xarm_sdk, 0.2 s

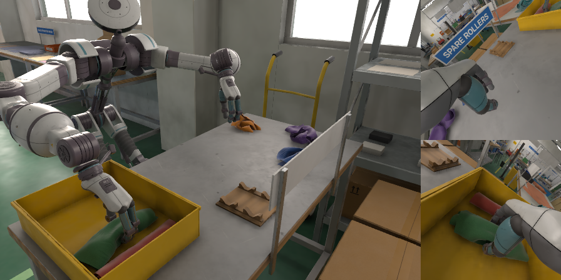R 904 -592 877, 0 0 -100, 100 0 0, 49, tips 21 22 153, 30 92 155, 6 92 154. L 807 58 1003, 0 0 -100, -91 42 0, 30, tips 21 -33 153, 29 -83 155, 6 -83 155. Base. Camera 1516 -961 1465, -56 71 -42, 78 62 1
right.set_servo_cartesian([904.2, -591.5, 876.6, -179.9, 0.1, 90.0])
right.set_gripper_position(353)
right.move_thumb(21.4, 21.9, 153.3)
right.move_index(29.6, 91.7, 154.9)
right.move_middle(5.8, 91.6, 154.5)
left.set_servo_cartesian([806.7, 57.9, 1002.9, 179.8, 0.1, -115.1])
left.set_gripper_position(214)
left.move_thumb(21.5, -32.8, 153.2)
left.move_index(29.4, -83.1, 154.8)
left.move_middle(5.8, -83.4, 154.7)
base.move(0.0, 0.0, 0.0)

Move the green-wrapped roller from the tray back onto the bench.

right.set_servo_cartesian([904.1, -591.5, 876.5, -179.8, 0.0, 90.0])
right.set_gripper_position(291)
right.move_thumb(21.4, 25.8, 153.3)
right.move_index(29.5, 85.7, 154.9)
right.move_middle(5.8, 86.6, 154.5)
left.set_gripper_position(217)
left.move_thumb(21.5, -33.0, 153.2)
left.move_middle(5.8, -83.3, 154.9)
base.move(-0.2, -0.1, 0.0)
